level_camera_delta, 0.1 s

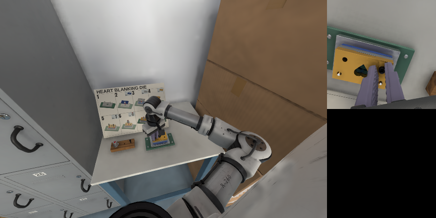R -48 505 377, -1 100 1, -75 0 -66, 12. Base. Camera 574, 0 63 78, 100 0 0

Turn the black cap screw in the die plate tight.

R500500500500500500488 B500500500
